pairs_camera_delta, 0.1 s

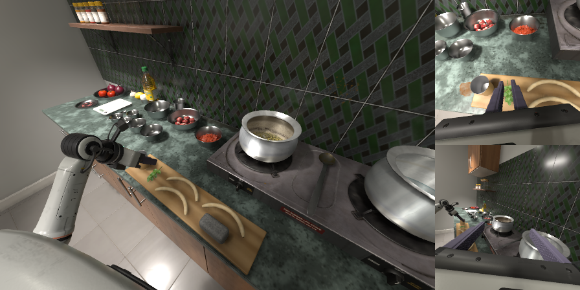R 406 141 117, -32 -56 77, 95 -21 24, 128. L -268 63 622, 23 23 95, 92 25 -29, 20. Base. Head 23 40. Camera 548, 0 -76 -64

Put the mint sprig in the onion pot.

R: position x=+0 y=+0 z=+0 | L: position x=+0 y=+0 z=+0 rotation rx=+0.0 ry=+0.2 rz=+0.0 | base forward=+0 left=+0 turn_left=+0.0
